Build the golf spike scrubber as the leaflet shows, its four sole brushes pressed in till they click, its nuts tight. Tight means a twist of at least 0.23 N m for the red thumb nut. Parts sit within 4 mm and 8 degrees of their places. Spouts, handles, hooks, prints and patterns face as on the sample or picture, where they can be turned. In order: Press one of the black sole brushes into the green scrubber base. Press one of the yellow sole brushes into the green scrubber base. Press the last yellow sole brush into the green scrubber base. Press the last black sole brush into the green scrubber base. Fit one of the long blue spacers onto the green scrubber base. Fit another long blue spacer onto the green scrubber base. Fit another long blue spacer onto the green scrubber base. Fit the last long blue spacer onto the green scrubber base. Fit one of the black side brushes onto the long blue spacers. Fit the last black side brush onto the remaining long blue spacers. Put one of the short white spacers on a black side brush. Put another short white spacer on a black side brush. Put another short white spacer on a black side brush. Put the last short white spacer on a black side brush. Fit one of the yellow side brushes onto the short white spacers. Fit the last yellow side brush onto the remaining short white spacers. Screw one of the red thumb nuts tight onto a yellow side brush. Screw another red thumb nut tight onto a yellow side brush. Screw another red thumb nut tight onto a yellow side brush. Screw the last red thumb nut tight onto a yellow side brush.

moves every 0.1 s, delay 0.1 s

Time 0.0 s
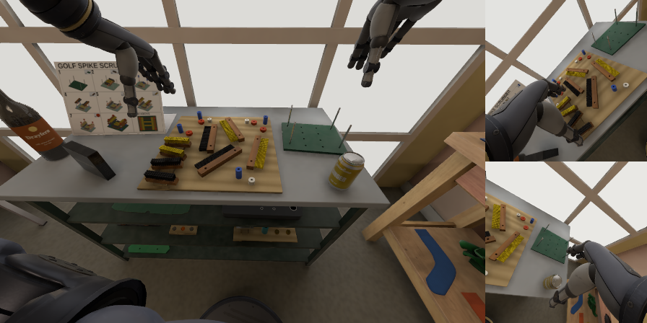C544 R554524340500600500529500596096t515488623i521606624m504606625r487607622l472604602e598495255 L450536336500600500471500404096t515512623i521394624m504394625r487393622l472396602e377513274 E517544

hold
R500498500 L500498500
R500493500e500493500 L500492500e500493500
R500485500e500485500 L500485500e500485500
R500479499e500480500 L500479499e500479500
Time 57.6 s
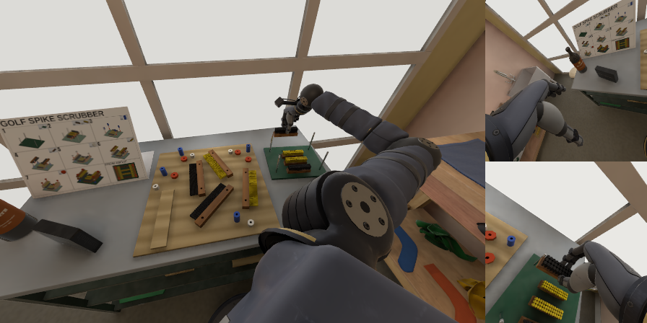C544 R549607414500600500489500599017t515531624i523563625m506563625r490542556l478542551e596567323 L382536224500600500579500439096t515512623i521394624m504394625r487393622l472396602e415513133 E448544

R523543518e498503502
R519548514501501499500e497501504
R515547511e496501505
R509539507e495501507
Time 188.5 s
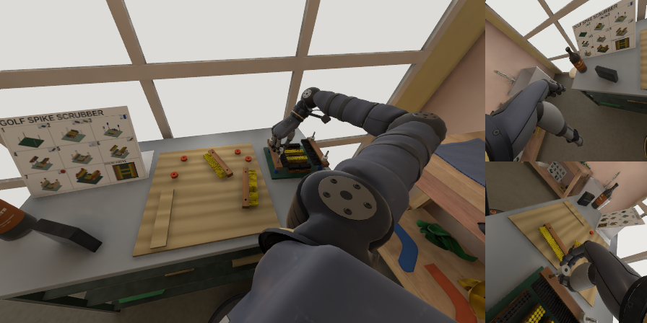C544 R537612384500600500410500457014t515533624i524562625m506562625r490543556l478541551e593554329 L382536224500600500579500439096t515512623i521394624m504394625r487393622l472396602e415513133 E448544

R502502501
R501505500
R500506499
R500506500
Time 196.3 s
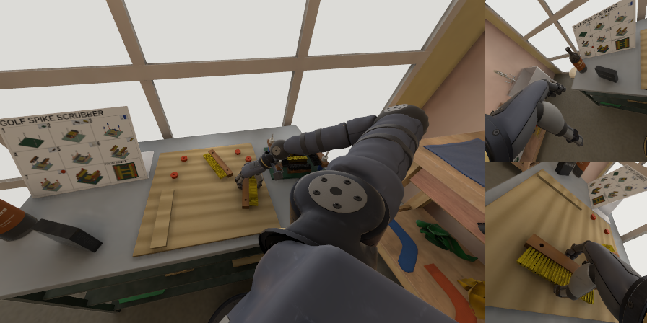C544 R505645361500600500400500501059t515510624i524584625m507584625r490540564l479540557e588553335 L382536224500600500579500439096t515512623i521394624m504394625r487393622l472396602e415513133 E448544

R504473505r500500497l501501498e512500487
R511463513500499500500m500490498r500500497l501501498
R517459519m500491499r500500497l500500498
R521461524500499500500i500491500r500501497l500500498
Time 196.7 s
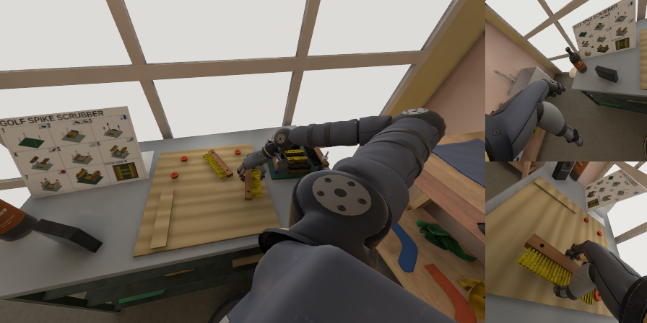C544 R508633365500600500400500500058t515509624i523583625m506583625r490540560l479541554e593553330 L382536224500600500579500439096t515512623i521394624m504394625r487393622l472396602e415513133 E448544

R522464528500498500500
R523465529500498500500t500518498r500501498l500501498
R525468530500498500500
R527472531500498500500
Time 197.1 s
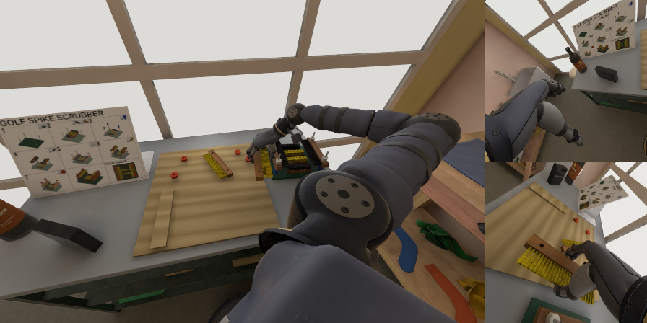C544 R518617377500600500400500497059t515510624i524583626m506583625r491541557l479541552e596553325 L382536224500600500579500439096t515512623i521394624m504394625r487393622l472396602e415513133 E448544

R529479534500498500500r499501499l500501499
R530487537500497499500
R531493538500497499500
R531497538500498500500
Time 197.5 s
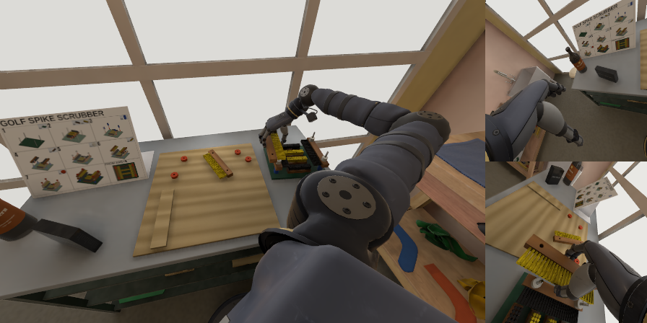C544 R531609392500600500400500493058t515510624i524583626m506583625r490542556l478542551e594554328 L382536224500600500579500439096t515512623i521394624m504394625r487393622l472396602e415513133 E448544

R525504530500499500500
R514514516
R505515505
R501508500
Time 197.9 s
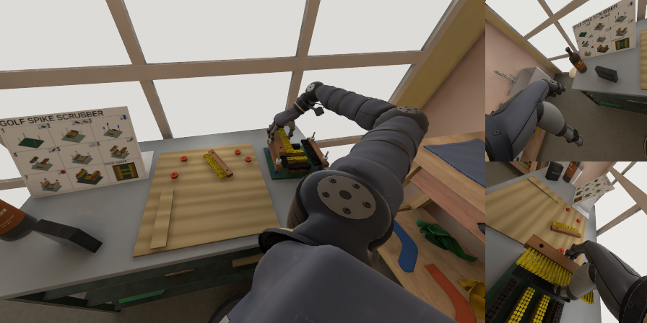C544 R540612402500600499400500492058t515510624i524583626m506583625r490542556l478542551e589554334 L382536224500600500579500439096t515512623i521394624m504394625r487393622l472396602e415513133 E448544

hold
hold
hold
R501502500
R501504500
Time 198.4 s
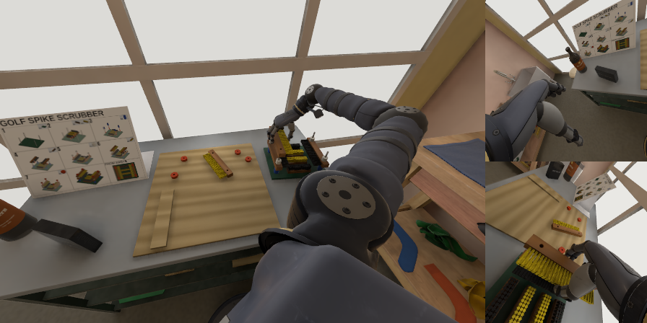C544 R540613402500600500400500492058t515510624i524583626m506583625r490542556l478542551e589554335 L382536224500600500579500439096t515512623i521394624m504394625r487393622l472396602e415513133 E448544

R500507500500499500500
R500508500
R500509500
R500509500
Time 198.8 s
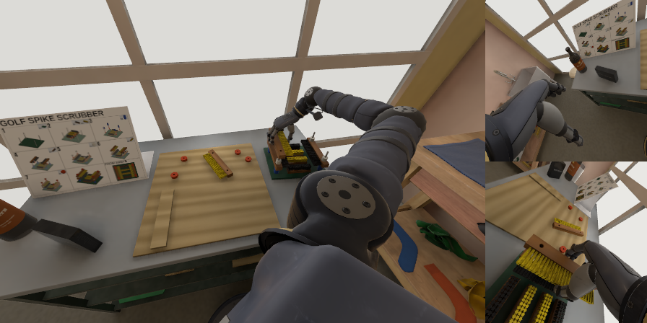C544 R540616402500600500400500491058t515510624i524583626m506583625r490542556l478542551e588554335 L382536224500600500579500439096t515512623i521394624m504394625r487393622l472396602e415513133 E448544

R500505500
hold
hold
hold
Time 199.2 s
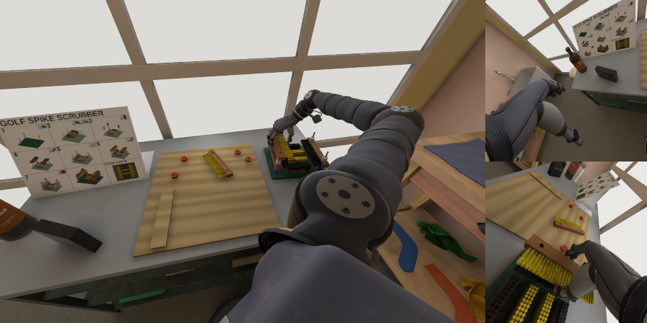C544 R540619403500600500400500491059t515510624i524583626m506583625r490542556l478542551e588554336 L382536224500600500579500439096t515512623i521394624m504394625r487393622l472396602e415513133 E448544

hold
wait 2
R500506499
R500512499
R500514500
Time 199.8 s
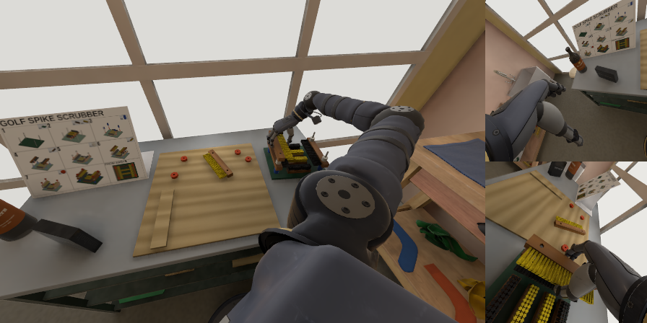C544 R540620402500600500400500491059t515510624i524583626m506583625r490542556l478542551e588554336 L382536224500600500579500439096t515512623i521394624m504394625r487393622l472396602e415513133 E448544

R501512500
R500507500
hold
hold
